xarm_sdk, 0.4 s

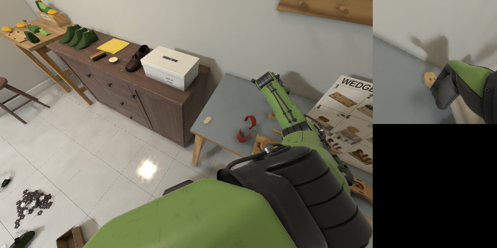R 381 -695 26, -24 -28 -93, 5 -96 27, 0, tips 21 44 80, 18 46 124, 6 44 75, -10 40 66. Base. Head -22 58. Camera 114 -27 562, 49 -20 -85, -38 -93 0
arm.set_servo_cartesian([381.2, -695.0, 25.6, 163.7, 14.4, -1.1])
arm.set_gripper_position(0)
arm.move_thumb(21.2, 43.9, 80.4)
arm.move_index(17.6, 45.6, 123.7)
arm.move_middle(6.0, 43.7, 74.6)
arm.move_ring(-10.2, 40.1, 66.4)
base.move(0.0, 0.0, 0.0)
head.move(-22.0, 58.0)

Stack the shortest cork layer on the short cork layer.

arm.set_servo_cartesian([380.7, -694.7, 64.2, 162.2, 15.5, -2.3])
arm.move_thumb(21.6, 44.9, 81.3)
arm.move_index(17.2, 47.6, 124.1)
arm.move_middle(6.0, 43.7, 74.5)
arm.move_ring(-10.2, 40.1, 66.3)
